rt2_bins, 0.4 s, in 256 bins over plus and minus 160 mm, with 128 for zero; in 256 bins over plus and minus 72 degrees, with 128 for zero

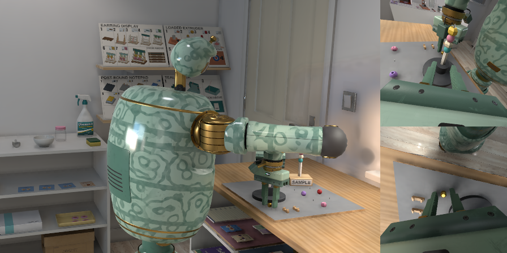R 342 -173 23, 0 0 -100, -29 96 0, 30. L 436 -57 83, -60 -72 -35, -78 63 1, 34. Base. Camera -724 -1394 590, 51 84 -19, 86 -51 3

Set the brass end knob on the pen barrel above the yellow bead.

0 128 128 128 128 128 128 230 128 128 128 128 128 128 177 128 128 128
